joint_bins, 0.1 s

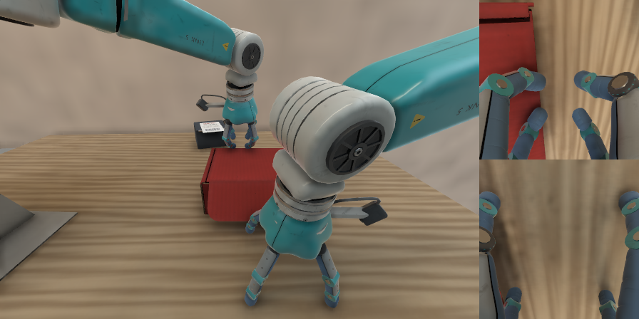R joints 76 30 -93 115 -118 76 151, 336 -67 803, 13 0 -99, -69 72 -9, 126, tips 0 -72 123, 72 0 123, 0 72 123, -69 0 125. L joints 90 6 -88 38 -96 65 98, 621 -2 878, 31 -1 -95, 68 71 21, 40, tips 0 28 123, 25 0 122, 0 -26 122, -28 0 124. Torso joints 439. Base. Head 0 28. Camera 168 0 1060, 88 0 -47, 0 -100 0

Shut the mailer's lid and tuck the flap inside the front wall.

131 129 130 130 126 130 127 255 128 128 128 128 128 128 128 128 128 128 128 128 128 128 128 127 128 128 127 88 128 128 128 130 128 128 128 128 128 128 128 128 128 128 128 128 128 128
